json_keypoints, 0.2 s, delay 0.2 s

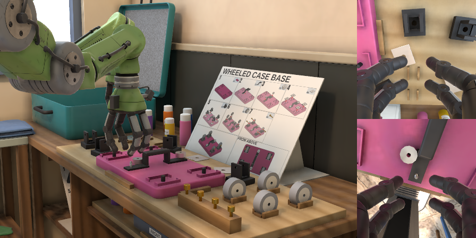R 378 26 101, 0 0 -100, 34 -94 0, 34, tips 18 -25 147, 18 25 147, -18 26 147, -18 -26 146. L 490 290 135, 0 0 -100, -1 100 0, 24, tips 19 20 146, 18 -20 147, -18 -20 147, -18 20 147. Base. Camera -167 -1060 404, 53 83 -19, 84 -54 0
{"right": {"points": [378.5, 25.1, 221.4, 369.1, 51.1, 101.5, 387.4, 0.0, 101.3], "thumb": [18.4, -25.0, 146.8], "index": [18.4, 25.2, 146.5], "middle": [-18.4, 25.6, 146.6], "ring": [-18.4, -25.7, 146.5]}, "left": {"points": [490.5, 290.6, 255.0, 490.2, 312.4, 135.0, 490.6, 268.1, 135.1], "thumb": [18.5, 20.0, 146.4], "index": [18.4, -20.3, 146.7], "middle": [-18.4, -19.7, 146.6], "ring": [-18.4, 20.1, 146.5]}, "base": [0.0, 0.0, 0.000]}

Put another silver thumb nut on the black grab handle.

{"right": {"points": [394.3, 43.6, 221.2, 405.0, 68.3, 101.1, 383.9, 18.2, 101.2], "thumb": [18.7, -25.4, 146.8], "index": [18.4, 24.9, 146.5], "middle": [-18.4, 25.4, 146.5], "ring": [-18.4, -25.8, 146.4]}, "left": {"points": [490.5, 290.6, 254.9, 490.2, 312.6, 134.8, 490.6, 268.1, 135.0], "thumb": [18.5, 20.7, 146.6], "index": [18.4, -20.9, 146.8], "middle": [-18.4, -19.6, 146.7], "ring": [-18.4, 19.9, 146.6]}, "base": [0.1, -0.1, 0.000]}
